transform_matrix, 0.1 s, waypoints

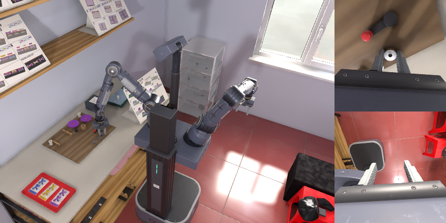R 295 -365 306, 0 0 -100, -1 -100 0, 62. L -122 519 24, 0 1 -100, 79 -61 -1, 27. Base. Camera -1192 -511 1441, 69 33 -64, 46 -89 4
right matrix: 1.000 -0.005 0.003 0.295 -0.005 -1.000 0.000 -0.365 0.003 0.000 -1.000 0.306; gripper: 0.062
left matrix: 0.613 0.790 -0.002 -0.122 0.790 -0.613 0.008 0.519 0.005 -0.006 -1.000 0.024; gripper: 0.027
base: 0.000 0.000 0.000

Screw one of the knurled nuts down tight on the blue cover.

right matrix: 1.000 0.001 -0.002 0.295 0.001 -1.000 0.000 -0.366 -0.002 0.000 -1.000 0.306
left matrix: 0.611 0.791 0.006 -0.122 0.791 -0.611 0.000 0.519 0.003 0.005 -1.000 0.044; gripper: 0.016
base: 0.000 0.000 -0.001
